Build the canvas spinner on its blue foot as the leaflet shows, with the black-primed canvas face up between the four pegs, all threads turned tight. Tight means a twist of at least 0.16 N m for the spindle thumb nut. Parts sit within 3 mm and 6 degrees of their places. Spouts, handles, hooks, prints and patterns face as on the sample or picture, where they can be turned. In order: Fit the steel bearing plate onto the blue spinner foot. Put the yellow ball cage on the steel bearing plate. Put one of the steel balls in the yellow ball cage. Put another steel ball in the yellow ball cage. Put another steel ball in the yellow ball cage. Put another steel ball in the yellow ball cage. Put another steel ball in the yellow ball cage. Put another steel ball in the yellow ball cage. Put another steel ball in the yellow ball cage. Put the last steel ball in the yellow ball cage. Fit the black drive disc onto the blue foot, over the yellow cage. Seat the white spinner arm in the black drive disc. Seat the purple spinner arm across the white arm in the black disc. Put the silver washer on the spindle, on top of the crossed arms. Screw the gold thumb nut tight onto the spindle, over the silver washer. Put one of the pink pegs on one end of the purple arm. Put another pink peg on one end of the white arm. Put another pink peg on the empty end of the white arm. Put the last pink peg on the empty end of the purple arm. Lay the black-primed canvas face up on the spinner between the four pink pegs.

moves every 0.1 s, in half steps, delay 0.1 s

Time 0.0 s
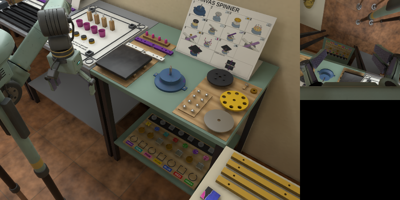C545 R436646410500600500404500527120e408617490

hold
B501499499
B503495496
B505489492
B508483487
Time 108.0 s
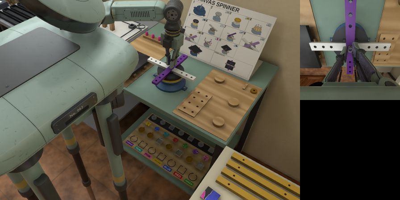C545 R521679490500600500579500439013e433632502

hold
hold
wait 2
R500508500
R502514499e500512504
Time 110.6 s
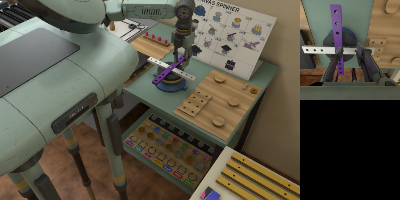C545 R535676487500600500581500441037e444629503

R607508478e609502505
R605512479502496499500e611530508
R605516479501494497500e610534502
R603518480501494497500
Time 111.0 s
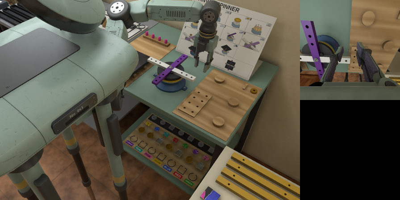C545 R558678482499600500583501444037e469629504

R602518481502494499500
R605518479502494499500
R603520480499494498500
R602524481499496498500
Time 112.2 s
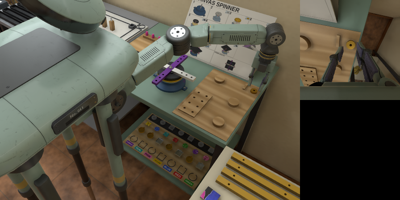C545 R616696470499600500588501453037e527643478

R501508502
hold
hold
hold
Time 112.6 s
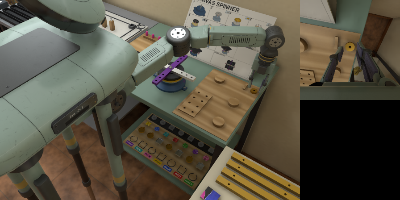C545 R616697470499600500588500453037e527644478

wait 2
R500514500
R498526501
R498526501
R500516500
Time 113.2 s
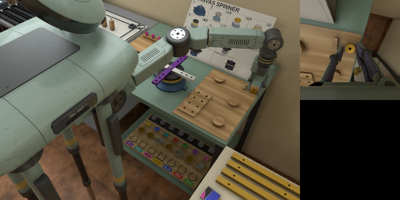C545 R616701470500600500588500453037e527645478

R502508499
hold
R500500500
R500500500500500500481
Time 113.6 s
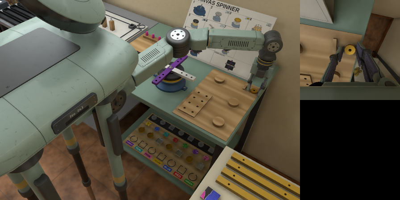C545 R616702470499600500588500453037e527646479

hold
R500500500
hold
hold
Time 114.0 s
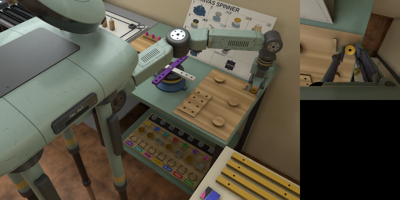C545 R616702470499600500588500453029e527646479

hold
hold
hold
R496478500500496500500
R488456503500490500500
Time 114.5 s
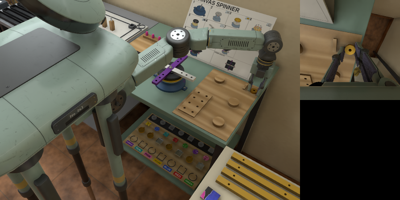C545 R616702470499600500588500453028e527646479

R462446507500480500500
R435448513500472500500
R416452517500468500500e421452554
R406456519498464501500e413454552
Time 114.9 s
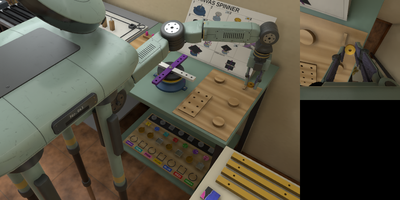C545 R608692472500600500594500466028e519640484

R400462520498462501500e408458548
R400468520498464501500e409470543
R398472519499464503500e409488543
R400474518498464504500e412496536
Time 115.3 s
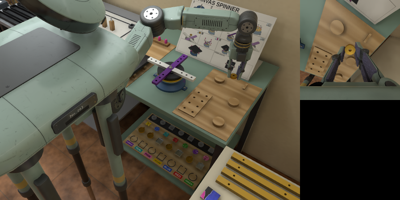C545 R588684476501600501600499492028e499631495

R400476520498464504500
R395476521498464501500e401484522
R397478520498464501500e404506525
R395482521498462501500e404510520
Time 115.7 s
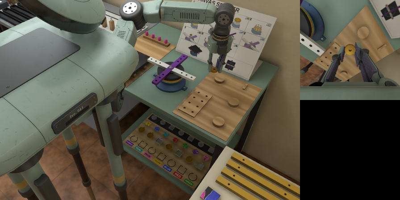C545 R566678481501600500598499518028e479628502

R395484521499464503500e399500509
R397484520499464503500
R397488520499464503500
R397494520498464501500
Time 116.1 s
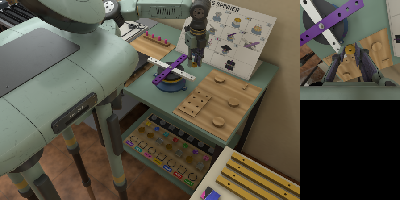C545 R544675485501600500590499544028e456628505

R406500519498468501500
R424508515498474501500
R456518509499482503500
R482524504e484514501
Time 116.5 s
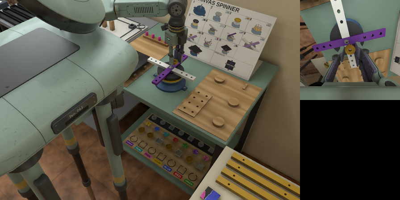C545 R524674489501600500577499564028e435628501

R495518503498496501500
R498506501500498500500
hold
hold
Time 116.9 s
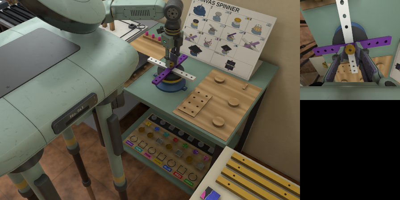C545 R521678490500600499574501567028e433630501

hold
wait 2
R500504500
R502510499
R502512499
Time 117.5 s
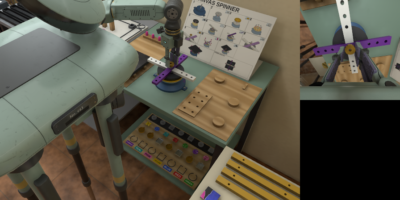C545 R521678490500600500574500567028e433630501

R500510500
hold
hold
hold
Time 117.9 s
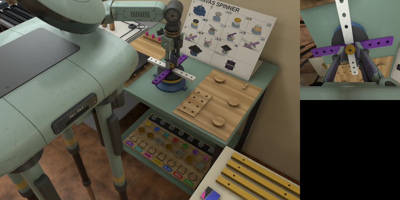C545 R522680490500600500574500567028e433630501

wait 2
R500502500500528500500
R500502500500558500500
R500502500500582500500
R500502500500600500500
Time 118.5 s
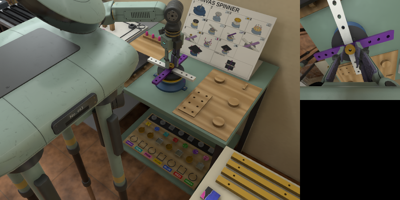C545 R522680490500600500586500551028e433633502

R500502500499606498500e504524510
R500502500499610498500e498504501
R500502500500610500500e498502501
R500502500500610500500e500502500
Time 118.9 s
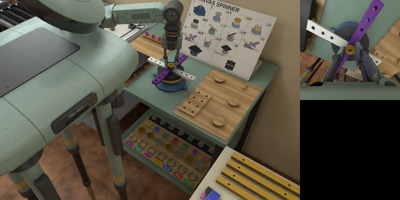C545 R522680490500600500597500476028e434638505

R500502500500610500500e501506502
R500502500499608498500e499498498
R500502500499610498500e497500499
R500502500500610500500e499496498
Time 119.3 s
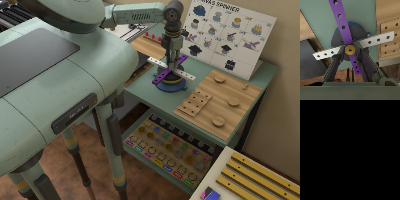C545 R522680490500600500549500413028e435638505

R500502500500606500500e501504502
R500502500500608500500e501504502
R500502500500608500500e499496498
R499500498500610500500e500502500
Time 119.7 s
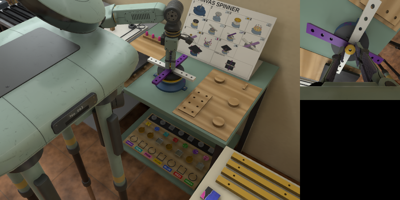C545 R522680490500600500470500405028e435638505

R499500498500610500500e500502500
R499500498500610500500e501506502
R499500498500610500500e499496498
R499500498500608500500e497498499
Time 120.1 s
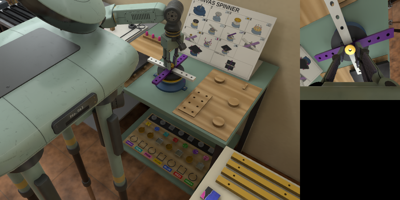C545 R522680490500600500410500457028e435638505

R499500498500608500500e497498499
R499500498500608500500e501504502
R500500500500610500500e500500500
R500500500498608501500e499494498
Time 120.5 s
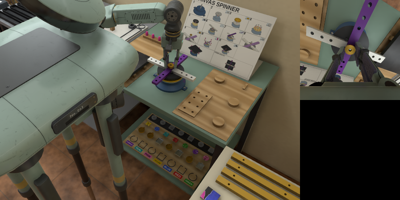C545 R522680490500600500407500536028e435638505

R500500500500610500500e500502500
R498500501500604500500
R498500501500592500500
R498500501500570500500
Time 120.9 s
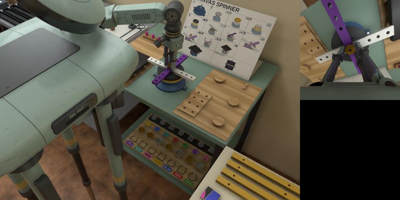C545 R522680490500600500461500592028e435640505

R500500500500540500500
hold
hold
R498500501500500500510
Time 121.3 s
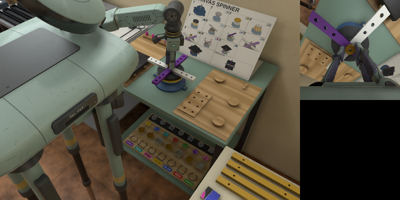C545 R522680490500600500494500600028e437645507

R498500501500500500508e496494498
R500500500
hold
R500500500500496500500
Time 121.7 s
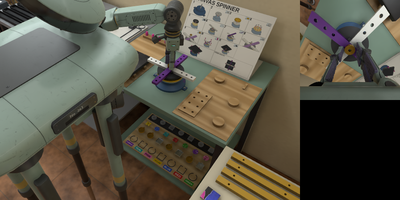C545 R522680490500600500494500600036e436644507

R500500500500474500500
R500500500500448500500
R500500500500422500500
R500500500500406500500
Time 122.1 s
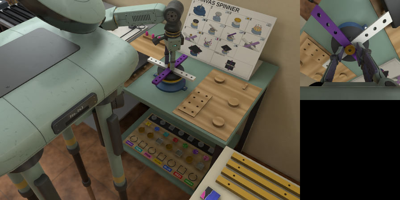C545 R522680490500600500474500597036e436642506

R500500500500396500500e486448478
R500498500500396500500
R500498500500396500500e492470486
R500500500499396498500e497486492
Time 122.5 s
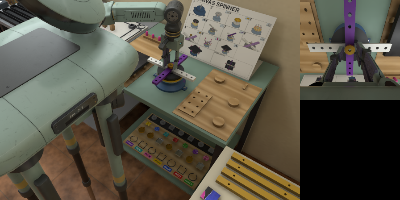C545 R522680490499600500416500554036e433631502

R500502500500394500500e496496498
R500500500500396500500e498494497
R500500500500396500500e501504502
R500500500500396500500e500502500
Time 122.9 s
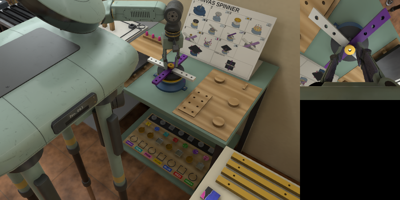C545 R522680490500600500402500478036e433629501

R502500499500396500500e501502502
R500500500500394500500e504504502
R500500500500396500500e500498500
R500500500500396500500e499496498
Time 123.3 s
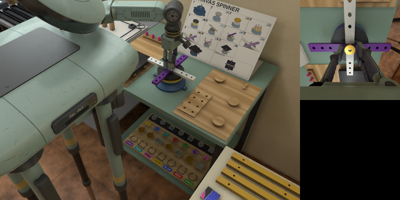C545 R522680490500600500446500416036e433630501

R500500500500394500500e500492496
R500500500500396500500e500504500
R500500500500396500500e500502500
R500500500500396500500e501502502
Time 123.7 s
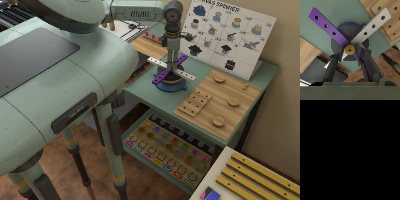C545 R522680490500600500522500402036e432629501

R500500500500394500500e502504503
R500500500500394500500e500500500
R500500500498396501500e501504502
R500500500498396501500e500500500
